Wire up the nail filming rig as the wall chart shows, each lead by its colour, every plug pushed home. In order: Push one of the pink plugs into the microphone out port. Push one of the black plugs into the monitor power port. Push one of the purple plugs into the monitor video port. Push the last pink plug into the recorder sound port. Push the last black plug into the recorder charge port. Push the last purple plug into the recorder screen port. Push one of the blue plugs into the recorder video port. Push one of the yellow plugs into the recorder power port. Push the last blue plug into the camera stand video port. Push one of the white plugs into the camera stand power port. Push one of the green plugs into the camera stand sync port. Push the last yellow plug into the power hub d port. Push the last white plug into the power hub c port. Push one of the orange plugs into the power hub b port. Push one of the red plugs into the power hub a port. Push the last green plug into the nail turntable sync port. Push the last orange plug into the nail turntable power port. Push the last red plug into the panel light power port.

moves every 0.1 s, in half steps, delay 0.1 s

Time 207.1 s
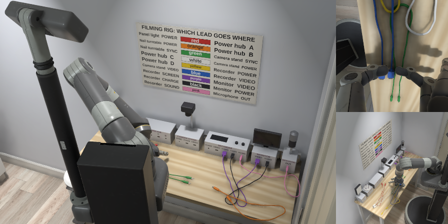C536 R462820568510600500537497593016t500479658i530625657m500518660r470625657e406665552

R515524496
R513512494
R511506496t500505500m500496500
hold
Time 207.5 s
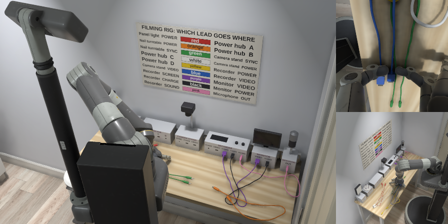C536 R465824567510600500537497593015t500480658i530625657m500518659r470625657e406672555

Rm500496501
Rt500504500m500496501
Rt500504500m500496501
Rt500504500m500496501
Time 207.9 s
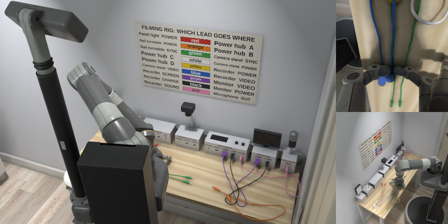C536 R465824567510600500537497593006t500484658i530625657m500514659r470625657e407672556

Rt500504500m500501501
Rt500504500
R500504498t500504500
Rt500504500
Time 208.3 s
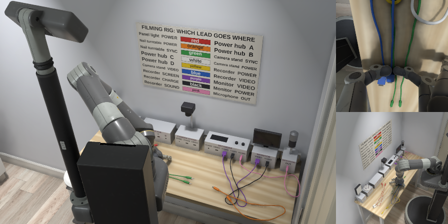C536 R465824567510600500537496593003t500487658i530625657m500513659r470625657e407672556

Rt500504500
R500498500t500501499i500499501m500498500
R500492500t500502498i500496504m500495498r500498502
R502482500t500502498i500494505m500494498r500496503
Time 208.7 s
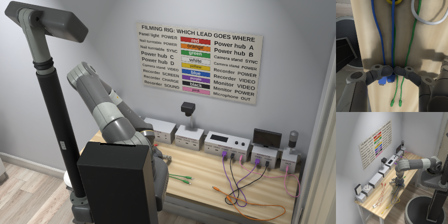C536 R465824567510600500537497593000t500490658i530624658m500512660r470624657e407671555

R500470500t500502498i500494505m500494497r500495505
R500460500t500503498i500495504m500494497r500495504e503462482
R500458500t500504498i500494505m500493497r500492506e501462480
R500470500i500493505m500493496r500492506
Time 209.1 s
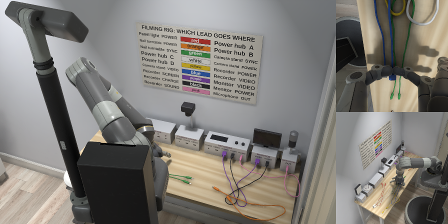C536 R466817567510600500537496593000t500490657i530618663m500512659r470619662e408666553

R500484500t500505497m500492496r500492505
R500494500t500506496i500497502m500491495r500493504
Ri500495503m500490495r500493504
Rt500507496i500494504m500490494r500493504
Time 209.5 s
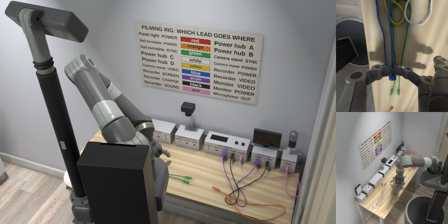C536 R465813567510600500537496593000t500490658i530612667m500511660r470609669e408661551

hold
R500498500t500508495i500494503m500488493r500494504
R502490500500496500500m500488493r500494503
R504478499500492500500t500508495i500495502m500487493r500494503
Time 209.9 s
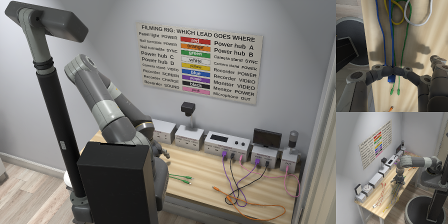C536 R466813567510600500537496593000t500490657i530604672m500511659r470602673e408661551

R508460499498486500500i500494503r500495502
R512442502498478500500i500493503e499456467
R514420500498470500500r500498501e497444453
R520406499496462499500r500498501e501434443
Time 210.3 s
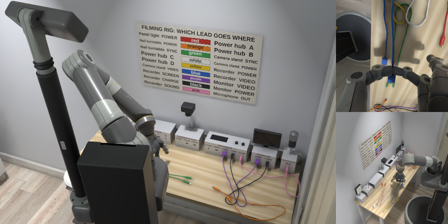C536 R468802567510600501523497597000t500490658i530597675m500510659r470596675e408654546

R532402503496456497500e509436445
R547406507496454497500i500499501
R565420514496452497500
R578440516495452495500
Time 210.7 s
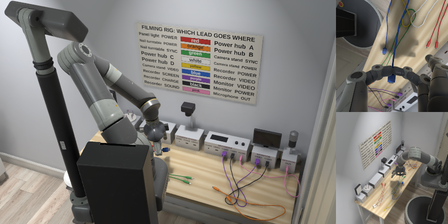C536 R476781568510599502490499599000t500490658i530595676m500510659r470595676e411640534

R596464521495452495500
R606486524497450495500
R608510523499452496500
R604528520499456496500
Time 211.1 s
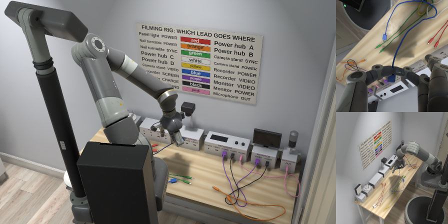C536 R497775572511599504453502588000t500490658i530594676m500510659r470595676e423636539

R596546519499456494500
R590558518501456494500
R587570513503456496500
R581580511503456496500
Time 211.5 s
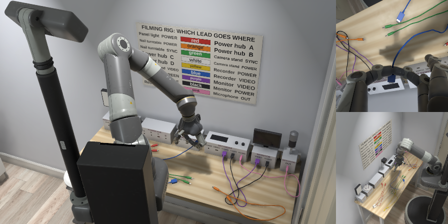C536 R521788576512599507423505564000t500490658i530594676m500510659r470595676e449645556

R575584514503458496500
R566580516503462496500e578568542
R556570519503470496500e562566534
R543558521503478496500
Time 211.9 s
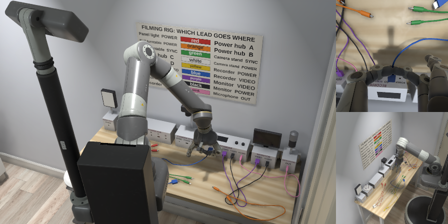C536 R534804579512599510409506542000t500490658i530594676m500510659r470595676e464656564

R531544521502484498500
R519528519502490498500
R510516516
R505508509
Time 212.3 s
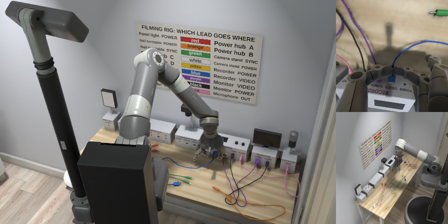C536 R541813583511599512405507532000t500490658i530594676m500510659r470595676e472666568

R503504507
hold
hold
hold
R499500504493500507500
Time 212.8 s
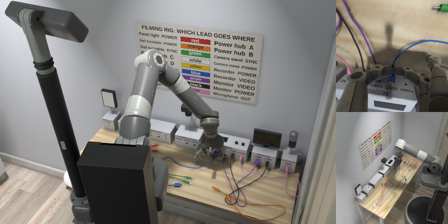C536 R541814584512598513405507532000t500490658i530594676m500510659r470595676e473668569

R499500508485502516500
R501500508483502520500
R501502504483502518500
R501500504488500510500
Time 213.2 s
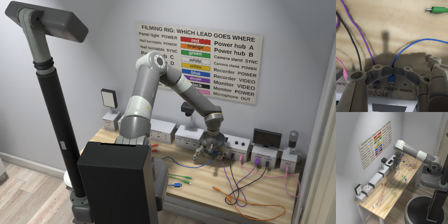C536 R541814586502600505405501532000t500491658i530594676m500510659r470595676e474672570

R501500506
R503500509
R503504507
R503504507
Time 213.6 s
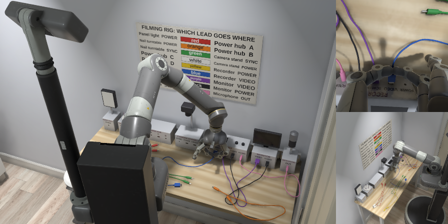C536 R541814587498600499405498532000t500491658i530594676m500510659r470595676e475675571

R503504507
R503504507
R503504509
R502502510
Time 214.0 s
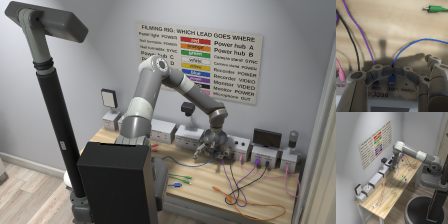C536 R542815588498600499405498532000t500491658i530594676m500510659r470595676e476676571

R500498514t500509495
R502496516
R503496519m500487492
R505498521m500486492
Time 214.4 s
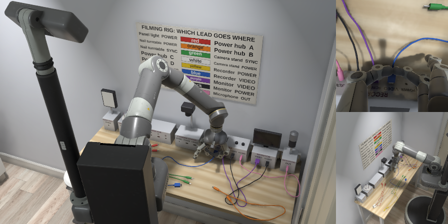C536 R542815589497600499405498532000t500491658i530594676m500511660r470595676e476677571

R505498523
R505498521
R507498521
R507498523
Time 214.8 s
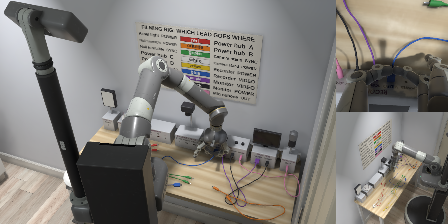C536 R542815590497600499405498532000t500491658i530594676m500511660r470595676e476678572

hold
hold
hold
R507498523
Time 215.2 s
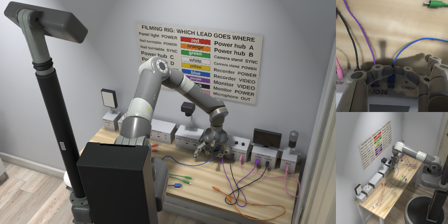C536 R542815590497600499405498532000t500491658i530594676m500511660r470595676e476678572

R507498523502498500500
R506498525
hold
hold
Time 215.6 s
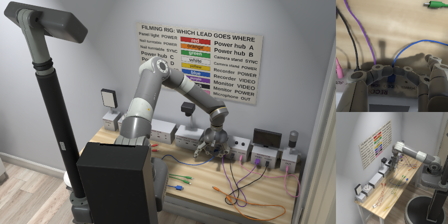C536 R542815590497600498405497532000t500491658i530594676m500511660r470595676e476678572

hold
R507498523
R502498512t500507495i500504498m500488493r500503499
R497500504t500499498i500516491m500496497r500514492
R498500502t500491499i500524485m500505499r500521487
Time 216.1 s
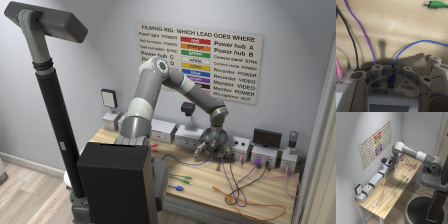C536 R542815590497600499405498532000t500491658i530595676m500511660r470595676e476677571

Rt500489500i500521486m500508500r500526483
R500496502t500489501i500514490m500509501
R497494495t500491501i500508494m500505501
R492484489t500497500i500506496
